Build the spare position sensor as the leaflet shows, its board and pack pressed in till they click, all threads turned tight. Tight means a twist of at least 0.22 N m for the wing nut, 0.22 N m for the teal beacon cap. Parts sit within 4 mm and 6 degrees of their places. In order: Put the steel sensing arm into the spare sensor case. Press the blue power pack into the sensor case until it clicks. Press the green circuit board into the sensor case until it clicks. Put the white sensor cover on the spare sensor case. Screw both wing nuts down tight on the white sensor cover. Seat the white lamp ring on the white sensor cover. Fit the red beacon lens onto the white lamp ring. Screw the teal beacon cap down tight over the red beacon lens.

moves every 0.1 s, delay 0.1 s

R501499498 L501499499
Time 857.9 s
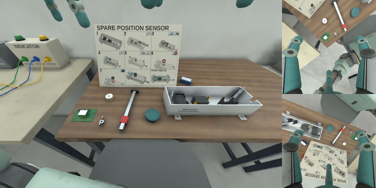C543 R518499304500600500402500519142t500418647i571541647m429541647e566472264 L455507312500600500598500481142t500582647i571459647m429459647e404484282 E511543

E490500
E464500
R501499499 E431500
E405500
E398500
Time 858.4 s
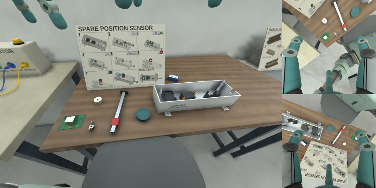C543 R505499306500600500400500502142t500418647i571541647m429541647e560472275 L443507303500600500600500498142t500582647i571459647m429459647e397484265 E501543

E412500
E443500
hold
hold
hold
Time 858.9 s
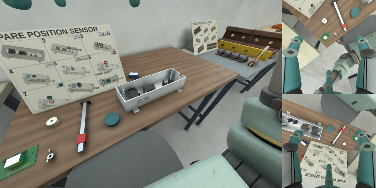C543 R479499302500600500406500467142t500418647i571541647m429541647e541472293 L422507277500600500594500534142t500582647i571459647m429459647e393484225 E480543

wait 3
L502498499
R502497499 L502496499
R502492499e499494501 L502492499e500493501
R502486499e499488501 L502486499e499487501
R501480499e500481502 L502480499e498481502
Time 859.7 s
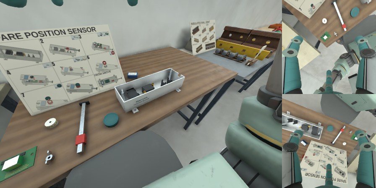C543 R479499302500600500406500466142t500418647i571541647m429541647e541473293 L422506277500600500594500534142t500582647i571459647m429459647e393484224 E480543

R501475499e499476502 L501474499e499476502
R501470499e498473499 L501469499e502471501
R502466499e497471496 L501465499e505468499
R502466499e497471496 L502466499e505468499
R502468499e498472498 L502468499e503470500
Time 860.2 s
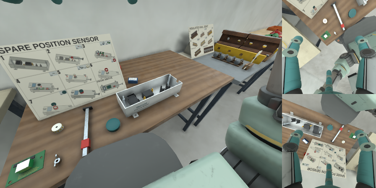C543 R479498302500600500406500466142t500418647i571541647m429541647e540473292 L422505277500600500594500534142t500582647i571459647m429459647e394484224 E480543

R501470499e498473500 L502470499e501472501
R501471500e498473501 L501471500e500472502
R501473500e500473502 L501472500e499473502
R502472500e500473502 L501472500e499473502
R502471499e500473501 L502471499e500472502
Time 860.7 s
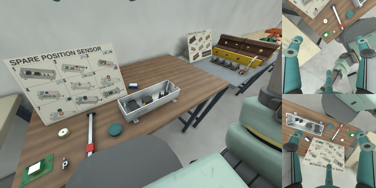C543 R479497302500600500406500466142t500418647i571541647m429541647e540473291 L422505277500600500594500534142t500582647i571459647m429459647e395484224 E480543

R502472499e499473502 L502471499e499473502
R502471499e499473501 L502471499e500472501
R502473499e499473502 L502472499e499473502
R502471499e499473501 L501472499e500473502
R502473499e499474502 L502472499e499474502
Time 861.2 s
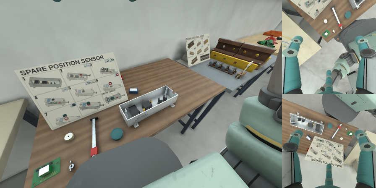C543 R479497302500600500406500466142t500418647i571541647m429541647e540473291 L422505277500600500594500534142t500582647i571459647m429459647e395484224 E480543

R502472499e499474501 L502472499e500473502
R501472499e499474501 L502472499e500473502
R501472499e499473501 L501472499e500473502
R501471499e499473501 L501471499e500472502
R502471499e499473501 L501471499e500472502
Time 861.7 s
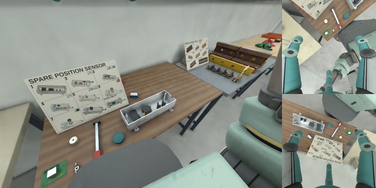C543 R479497302500600500406500466142t500418647i571541647m429541647e540473291 L422505277500600500594500534142t500582647i571459647m429459647e395484224 E480543

R502472499e500473502 L502471499e500473502
R502472499e499473501 L502471499e500472502
R502473499e500473502 L502472499e499473502
R502474499e500473504 L502473499e497474503
R502477499e502474507 L502477499e493477505
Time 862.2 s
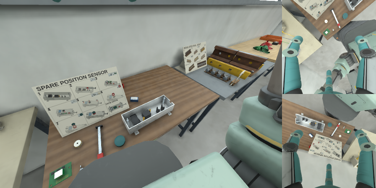C543 R479498302500600500406500466142t500418647i571541647m429541647e540473291 L422505276500600500594500534142t500582647i571459647m429459647e394484224 E480543

R502482499e502480507 L502482499e494482505
R502488500e501488505 L502488500e496489504
hold
hold
L502498499
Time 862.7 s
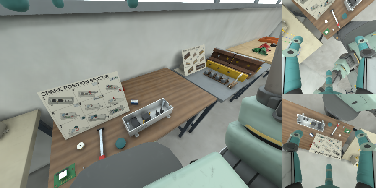C543 R479500302500600500406500466142t500418647i571541647m429541647e541472293 L422507277500600500594500534142t500582647i571459647m429459647e393484224 E480543

hold
hold
hold
L500500510503497500500
L498503524506494500500
L495508544511489500500
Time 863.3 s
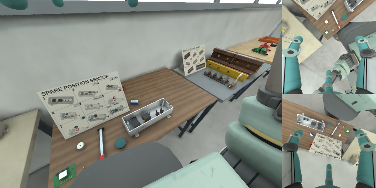C543 R479499302500600500406500466142t500418647i571541647m429541647e541472293 L421507278500600501593499536142t500582647i571459647m429459647e392484225 E480543

L492512559514486500500
L491514570517483501500
L491515576518482502500
L491515578519482503500
L491515578519482504500
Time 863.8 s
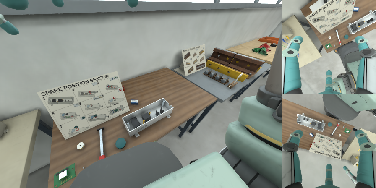C543 R479499302500600500406500466142t500418647i571541647m429541647e541472293 L417512304497598521584492553142t500582647i571459647m429459647e388491239 E480543

L492516578519483505500
R502499498 L491516579519483507500
L492516578518484508500e511519547
L492515575517485508500
L493512563514487507500
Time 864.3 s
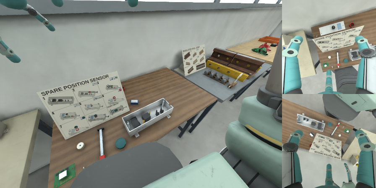C543 R479499302500600500406500466142t500418647i571541647m429541647e541472293 L413519337481589542570482569142t500582647i571459647m429459647e390498257 E480543

L495509549511490507500
L498505529507494505500
hold
hold
hold
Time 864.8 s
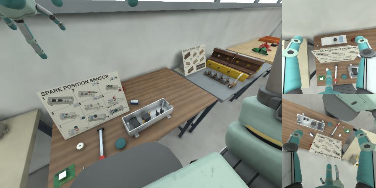C543 R479499302500600500406500466142t500418647i571541647m429541647e541472292 L410523352471582549564479574142t500582647i571459647m429459647e395502268 E480543

L501499499
L501499500
hold
hold
hold
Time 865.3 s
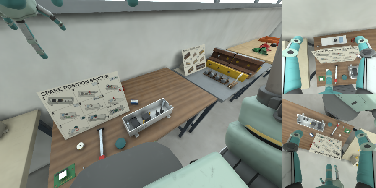C543 R479499302500600500406500466142t500418647i571541647m429541647e541472292 L410523353471582549564478574142t500582647i571459647m429459647e395502268 E480543

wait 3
L502497498
L502497497
hold
L502498498
L502498499
L502498499
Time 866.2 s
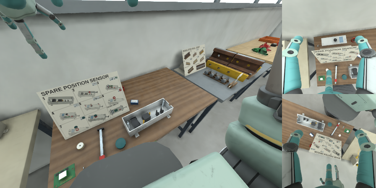C543 R479499302500600500406500466142t500418647i571541647m429541647e541472292 L410522353471582549564478574142t500582647i571459647m429459647e395502268 E480543

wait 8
R502497499 L501497499
R502491499e499493501 L501491499e501494503
R501482499e498484501 L501481499e501485503
R501472499e497475500 L502471499e502475503
R501466499e496470497 L502464499e503470502
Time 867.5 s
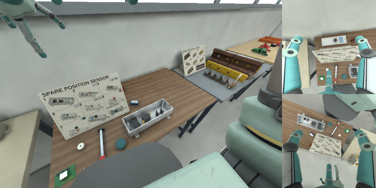C543 R479498302500600500406500466142t500418647i571541647m429541647e541473292 L410522352471582549564479574142t500582647i571459647m429459647e395502268 E480543

R502466499e496470498 L502465499e503470502
R502468499e497472500 L501468499e502472502
R502472499e499474503 L501472499e500474503
R501473499e499474503 L501473499e500474502
R501476499e501474506 L501476499e499476503
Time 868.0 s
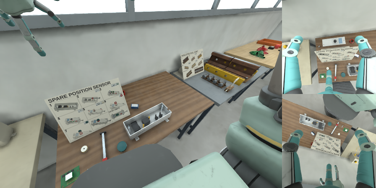C543 R479497302500600500406500466142t500418647i571541647m429541647e540473291 L410520353471582549564478574142t500582647i571459647m429459647e396502268 E480543

R501482499e502479508 L501482499e497481503
hold
L502496499
hold
R502499499
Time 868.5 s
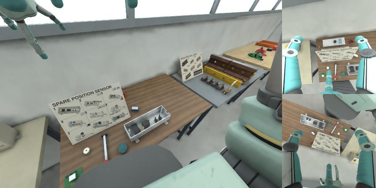C543 R479500302500600500406500466142t500418647i571541647m429541647e541472292 L410523353471582549564478574142t500582647i571459647m429459647e395502268 E480543

hold
hold
R500510498500498500500t500504500i497498500m503498500
R496523498500494500500t500512500i490494500m510494500
R492543498500490500500i490494500m510494500
R488558497500487500500t500509499i491495499m509495499
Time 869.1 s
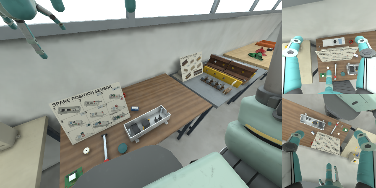C543 R479502302500600500407500464137t500424647i566538647m434538647e542473295 L411522353471582549564478574142t500582647i571459647m429459647e395502268 E480543

R485569497500484501500t500506500i491495500m509495500
R484574495500483501500t500506500i490495500m510495500
R484576495500482501500t500506500i490494500m510494500
R484577494500482501500t500507500i490494500m510494500
R483577494500482501500t500507500i490494500m510494500
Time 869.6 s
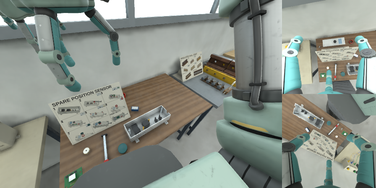C543 R472529301501600501416501445104t500437647i550529647m450529647e540484311 L411523353471582549564479574142t500582647i571459647m429459647e395502268 E480543

R483578494499482500500t500508500i490494500m510494500
R483578495499482500500t500508500i490494500m510494500
R484578496500482500500t500509500i490494500m510494500
R484578496500482501500t500509500i496497500m504497500
R484578495500482501500t500511500i496497500m505497500
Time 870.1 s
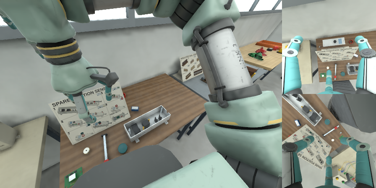C543 R465561300501600500433501426073t500449647i536521647m464520647e530500325 L411522352471582549564478574142t500582647i571459647m429459647e395502268 E480543

R484578495500482501500t500512500
R484578495500482500500t500509498i485492496m515492496
R483577495500481500500t500502500i499500500m501500500
R483577496500481501500t500501500
R484578496500482501500
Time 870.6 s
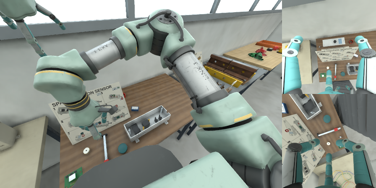C543 R458594298501600500454500411047t500463646i526515645m475515645e517519331 L411522352471582549564478574142t500582647i571459647m429459647e395502268 E480543

R485578496500483501500
R486578496500484501500
R488578497500486501500
R491577497501490501500
R495574498501493501500
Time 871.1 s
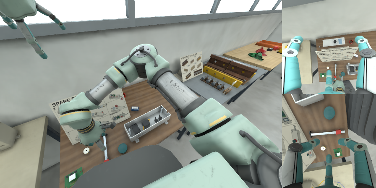C543 R451626297500600499476500403056t500464646i531518647m469518647e505540332 L411522352471582549564478574142t500582647i571459647m429459647e395502268 E480543

R498562498
R500548499
R501529499500499500500
hold
hold
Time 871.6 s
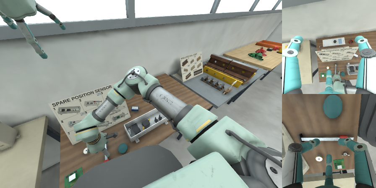C543 R449650297500600500482500402056t500464646i531518647m469518647e501558331 L411522352471582549564478574142t500582647i571459647m429459647e395502268 E480543

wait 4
R502498499
R502497499
hold
hold
hold
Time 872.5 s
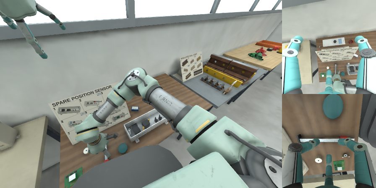C543 R449651297500600500483500402056t500464646i531518647m469518647e501559331 L411522352471582549564478574142t500582647i571459647m429459647e395502268 E480543

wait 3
R502507500t500508500i492496500m508495500
R503515500t500503500i496498499m504498499
R504527500t500513496i483490493m517490493
R504533500t500504500i495497500m505497500
R503532499
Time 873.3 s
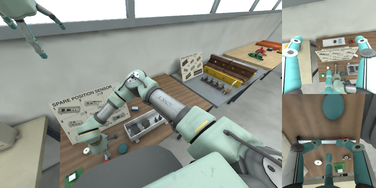C543 R450655297500600500483500402040t500470645i524514645m477513645e501562331 L411522352471582549564478574142t500582647i571459647m429459647e395502268 E480543

R502526500t500500502
R502515499t500508498i490494496m510494496
R502507499t500519492i476486487m524486487
Rt500499501i502501501m497501501
Ri509507504m492505503
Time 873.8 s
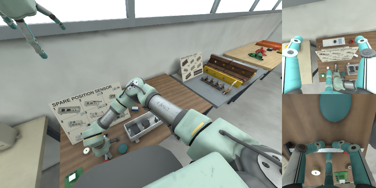C543 R450665297500600500483500402017t500482643i514506643m485508644e500570329 L411522352471582549564478574142t500582647i571459647m429459647e395502268 E480543

Rt500491504i512511505m491506503
Rt500496501i506505502m496503501
Rt500508500i492496500m508496500
Rt500513500i490494500m511494500
Rt500513500i489493500m511494500
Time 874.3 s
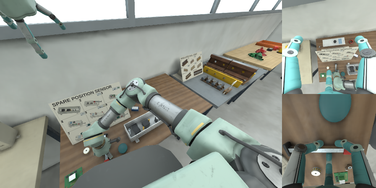C543 R450665297500600500483500402033t500476647i521513647m479512647e500570329 L411522352471582549564478574142t500582647i571459647m429459647e395502268 E480543

Rt500504498i495497497m505497497
R501499499t500513491i482491488m519489487
Rt500523484i472486478m531481475
Ri475489481m531481474
Rt500515491i484499492m529480477
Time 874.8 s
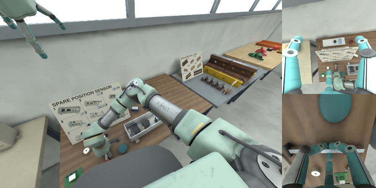C543 R450666297500600500483500402009t500488644i508500641m485510646e500570329 L411522352471582549564478574142t500582647i571459647m429459647e395502268 E480543

Rt500517489i482500490m531477472
Rt500519488i476493482m532475470
Rt500514492i481496487m526478477
Rt500511493i484497490m524479480
R501496499m523479480
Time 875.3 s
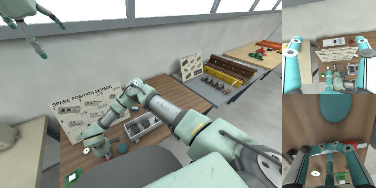C543 R450666297500600500483500402007t500489643i507497640m487511646e500570329 L411522352471582549564478574142t500582647i571459647m429459647e395502268 E480543

R501486499t500512493
R502473500
R505454502500501500500i483499489
R510440505500504500500t500514492i481498488m525478478e511453512
R521439511500508500500t500517491i478497485m528476475e522453516
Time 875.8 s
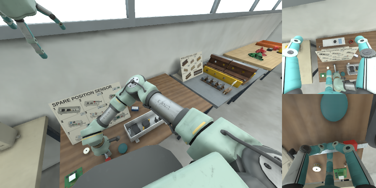C543 R450659297500600500482500402008t500488643i507497640m487511646e501565330 L411522352471582549564478574142t500582647i571459647m429459647e395502268 E480543

R533447519500513501500t500519488i475495481m530475470
R549463528500519501500t500520487i474495479m531474468
R560478536500523501500
R567489540500526500500i476494481m531474469
R570495541500528500500
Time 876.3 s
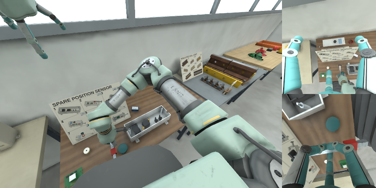C543 R464641306499600500464500407007t500489643i507496639m488510645e517550340 L411523352471582549564478574142t500582647i571459647m429459647e395502268 E480543

R571497541500528500500e582497517
R571498541500528501500e585496511
R571497541500528501500
R571497541501528500500
R571497541501528500500
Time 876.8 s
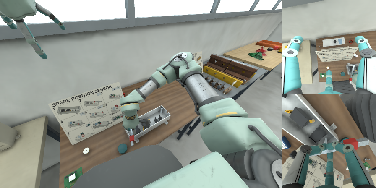C543 R492640323498600500431499428007t500489643i507496639m489511645e550549346 L411522352471582549564479574142t500582647i571459647m429459647e395502267 E480543

R570497541501529500500e580497486
R570497541500529500500t500520488i475495481m530473469e580502480
R570497541500528501500e578508474 L500499498
R570497541500528500500
R569498541501528500500i474496480m529472469
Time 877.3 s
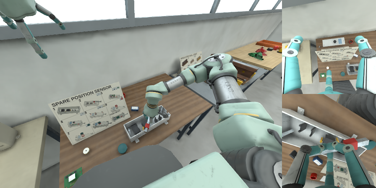C543 R520640340498600501408499460007t500489643i507496639m489511645e584549340 L411522352471582549564479574142t500582647i571459647m429459647e394502267 E480543

R565502539501526500500
R558508535501523500500
R543516525501517500500
R527520515501511500500e509511494
R513515506e499508500
